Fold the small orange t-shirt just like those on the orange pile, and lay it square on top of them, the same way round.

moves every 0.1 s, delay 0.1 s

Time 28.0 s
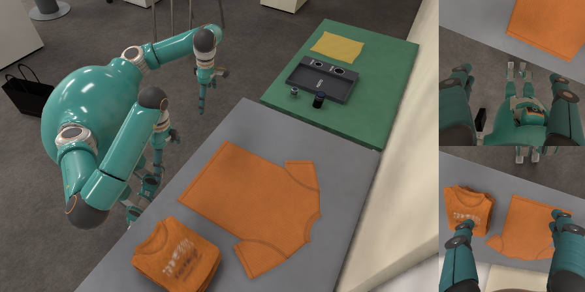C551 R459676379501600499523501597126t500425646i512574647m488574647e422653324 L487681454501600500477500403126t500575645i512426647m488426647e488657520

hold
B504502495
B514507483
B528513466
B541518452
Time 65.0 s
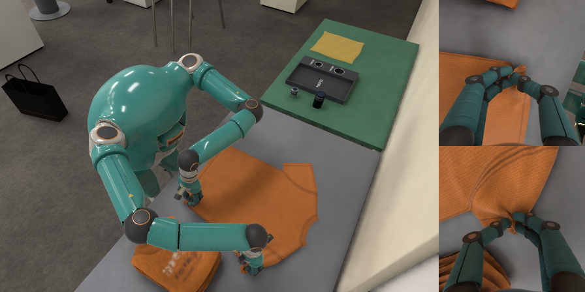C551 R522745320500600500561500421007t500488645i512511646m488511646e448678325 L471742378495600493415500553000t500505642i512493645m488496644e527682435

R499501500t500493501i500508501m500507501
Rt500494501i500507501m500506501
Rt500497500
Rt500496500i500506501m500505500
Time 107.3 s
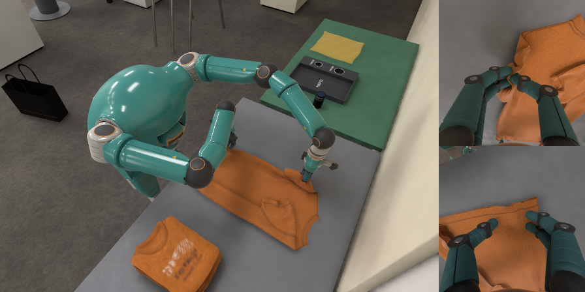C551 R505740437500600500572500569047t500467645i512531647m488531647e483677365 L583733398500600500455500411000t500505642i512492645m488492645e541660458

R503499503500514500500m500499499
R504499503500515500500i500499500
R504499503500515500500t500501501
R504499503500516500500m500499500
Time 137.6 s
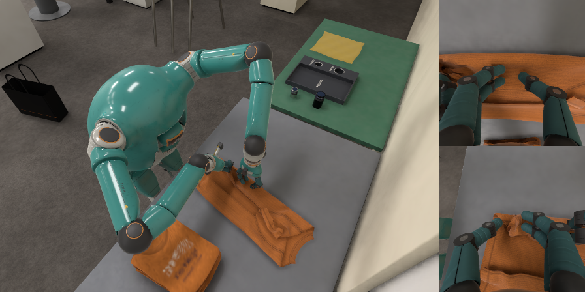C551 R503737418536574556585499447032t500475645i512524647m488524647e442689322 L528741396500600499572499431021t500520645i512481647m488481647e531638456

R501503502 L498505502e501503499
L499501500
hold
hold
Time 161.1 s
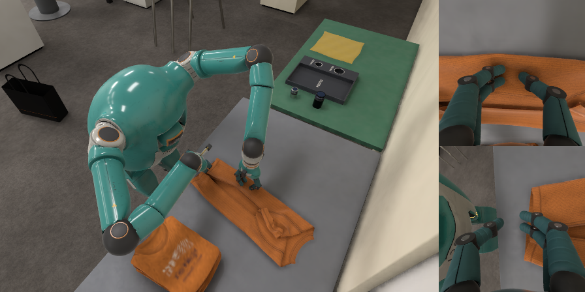C551 R480734417507579561577534447026t500478646i512521647m488521647e435682319 L527744396500600500574500433022t500520646i512481647m488481647e532641455

hold
R500500499499500500500t500496500i500504500m500504500 Li500499500
R499498492498498499500t500488500i500512500m500513500
R498496484496497498500t500486500i500514500m500515500
R498495478495496498500
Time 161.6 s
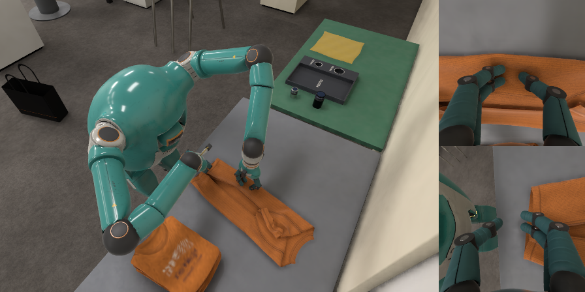C551 R479733416507580560578533447034t500474646i512525647m488525647e435681318 L527744396500600500574500433022t500520646i512481647m488481647e532641455

R498494476495496499500i500506500
R499494474494495498500
R500494473493495498500
R501494471493495498500
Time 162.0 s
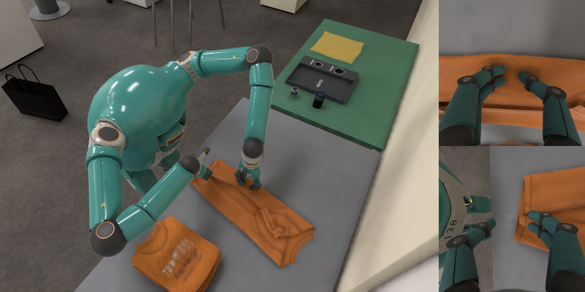C551 R478731406505584554582527450055t500463646i512535647m488536647e428677316 L527744396500600500574500433022t500520646i512481647m488481647e532641455

R502494470493494498500e488486499
R504494470492494498500 Lm500499500
R506494471491494497500
R508494471491493497500 Lt500502500
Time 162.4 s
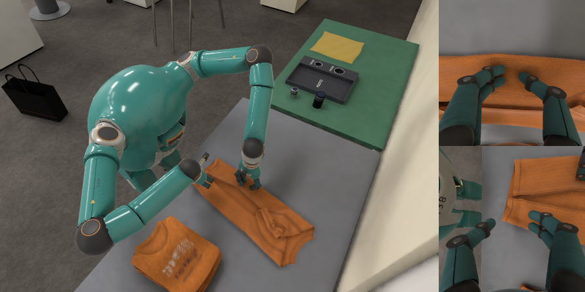C551 R479728393504589545587519454056t500463646i512535647m488536647e423671315 L527744396500600500574500433022t500520646i512481647m488481647e532641455

R510495472491493497500
R514496474490493497500
R518497477490492497500
R523499481491490498500 Lm500500501
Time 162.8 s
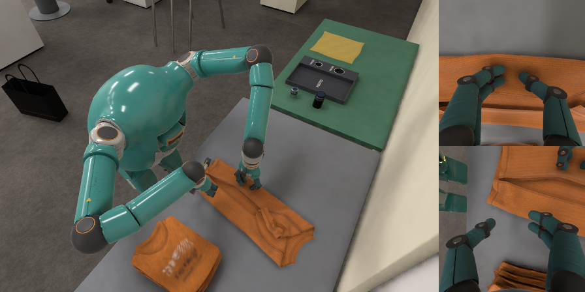C551 R483726380504594533592509461056t500463646i512535647m488536647e422669316 L527744396500600500574500433023t500520645i512481647m488481646e532641455

R527500482492489498500 Lt500501500m500500501
R532500482493487497500 Lm500500501
R535500481494485497500e526501508 Lm500499500
R538501480494485497500e528500510 Lt500501501m500500499
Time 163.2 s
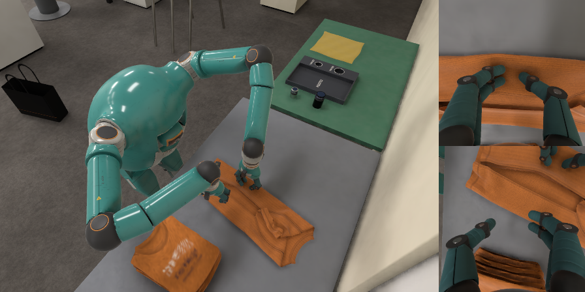C551 R494726372503597522597502476056t500463646i512535647m488536647e431670318 L527744396500600500574500433022t500520645i512481647m488481647e532641455

R540501480494485498500e529502511
R541501480494485497500e530502513
R541502481494485497500e529503514
R540501482494485497500e529500516 Lm500500501
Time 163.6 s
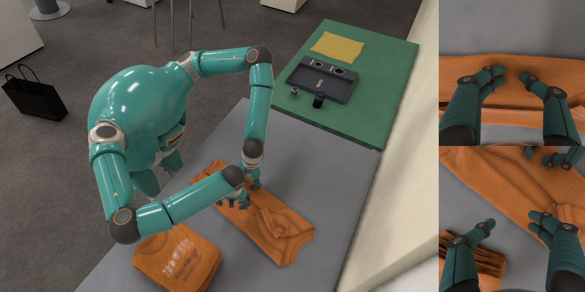C551 R509726365501599516600499496056t500463646i512535647m488536647e443670322 L527744396500600500574500433022t500520645i512481646m488481646e532641455

R537503484494485498500
R534502487494486497500
R531503490494487497500
R530504493495489498500
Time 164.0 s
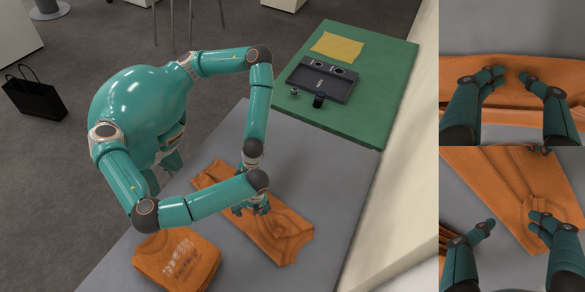C551 R527727356502600507598497521056t500463646i512535647m488536647e455671330 L527744396500600500574500433022t500520645i512481647m488481647e532641455

R530506496497491500500
R530509499498492500500 Lt500501500
R528510500498492500500 Lm500499500
R523511502498492500500
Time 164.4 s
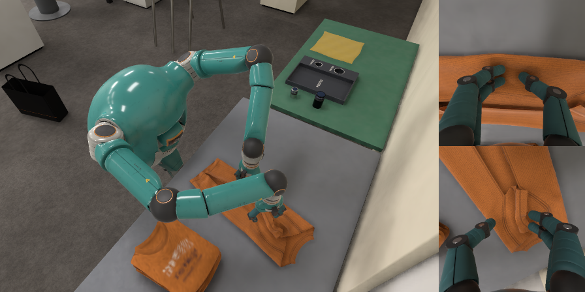C551 R540729354501600503594498535056t500463646i512535647m488536647e466673339 L527744396500600500574500433022t500520645i512481647m488481647e532641455

R518512502498493500500
R512512501498495500500
R506511501498496500500
R502511500
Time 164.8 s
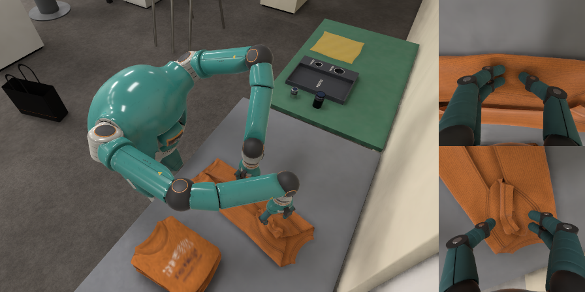C551 R547734355500600501590500545056t500463646i512535647m488536647e473676347 L527744396500600500574500433022t500520645i512481647m488481646e532641455

R500510500 Lt500500501
R500510500
R501510500
R500509500 Lt500501501
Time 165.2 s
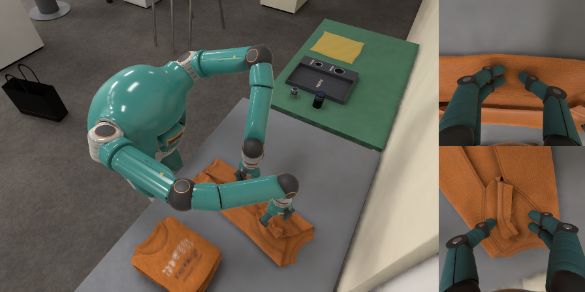C551 R548738355500600499589500546056t500463646i512535647m488536647e473678348 L527744396500600500574500433022t500520646i512481647m488481646e532641455

R500508500
hold
Lt500501500
Lm500500501
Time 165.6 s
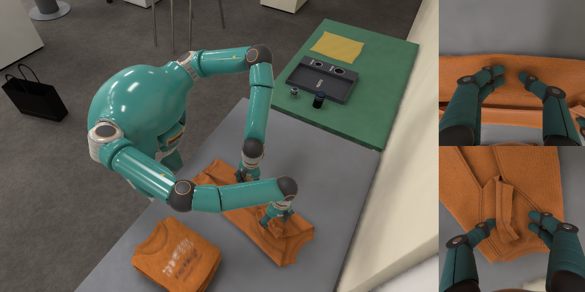C551 R548742355500600499589500546056t500463646i512535647m488536647e474680348 L527744396500600500574500433022t500520646i512481647m488481646e532640455

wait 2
Lt500502500
R500501500
R498501499
R496502497
R495502496501500500500e495497493
